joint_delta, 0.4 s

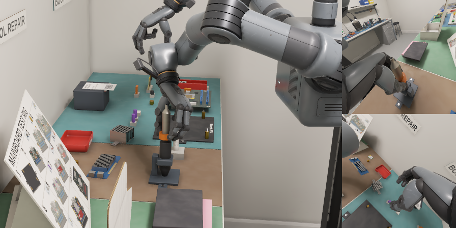R joints 47 104 -26 118 -87 69 -146, 486 -259 283, -1 0 -100, 100 4 -1, 57, tips 17 10 124, 27 83 125, 6 84 124, -13 40 67. L joints 111 31 -102 103 117 -103 -135, 469 66 133, 28 25 -93, 68 -74 1, 29, tips 17 -24 124, 26 -69 124, 6 -69 125, -13 -40 59. Torso joints 593. Base. Camera 601 1472 696, -9 -94 -34, -100 9 3

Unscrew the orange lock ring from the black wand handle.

R498504501501504497499499t500500500i500500500m500501500r500500500 L470493483287745525766485t502476493i499511497m500512496r500499499 B500500500
